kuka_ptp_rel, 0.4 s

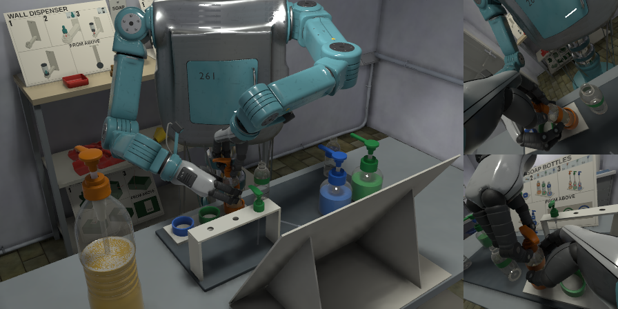R joints 31 12 -21 93 68 -71 18, 471 -1 81, -40 72 -57, 89 46 -5, 37, tips 16 19 124, 23 71 125, 7 71 125. L joints 91 10 -88 63 122 -87 -89, 465 4 132, 0 0 -100, 77 64 0, 13, tips 6 -32 123, 22 -56 124, 8 -64 126. Torso joints 311. Base. Camera 1445 -40 707, -88 4 -48, 6 100 -2

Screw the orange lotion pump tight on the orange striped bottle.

R: PTP_REL {A1 0.00, A2 0.03, A3 0.10, A4 0.02, A5 0.01, A6 0.07, A7 0.03}
R: GRIP(53.8)
R: SET_thumb({thumb_x -0.3, thumb_y -4.9, thumb_z 1.1})
R: SET_index({index_x -0.2, index_y 7.4, index_z -0.1})
R: SET_middle({middle_x 0.0, middle_y 10.7, middle_z 0.4})
L: PTP_REL {A1 2.27, A2 13.28, A3 -4.50, A4 23.01, A5 -9.01, A6 27.51, A7 40.11}
L: GRIP(0.6)
L: SET_thumb({thumb_x 4.1, thumb_y 2.0, thumb_z 1.9})
L: SET_index({index_x 1.4, index_y -5.3, index_z 2.1})
L: SET_middle({middle_x -0.6, middle_y 1.9, middle_z -1.7})
